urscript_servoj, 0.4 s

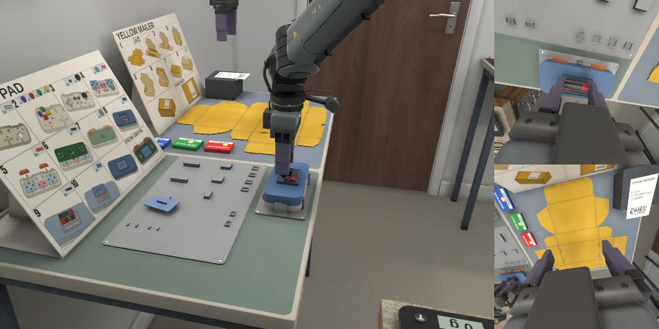R joints -9 -7 13 111 -25 -102 10, 370 -268 257, 0 0 -100, 0 -100 0, 94. L joints -18 37 -53 101 -12 -61 71, 120 173 74, 0 0 -100, 0 -100 0, 48. Torso joints 743. Base. Camera 9 964 470, 21 -87 -45, -97 -24 0
servoj([-0.1487, -0.1299, 0.2334, 1.9398, -0.4406, -1.7842, 0.1806]) # right
rq_move(0) # right
servoj([-0.3128, 0.6478, -0.9216, 1.7648, -0.2028, -1.0561, 1.2376]) # left
rq_move(125) # left
set_torso([0.743])
set_base([0.000, 0.000, 0.0000])

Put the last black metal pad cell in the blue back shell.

servoj([-0.3060, 0.6402, -0.9288, 1.7425, -0.1942, -1.0435, 1.2311]) # left
rq_move(140) # left
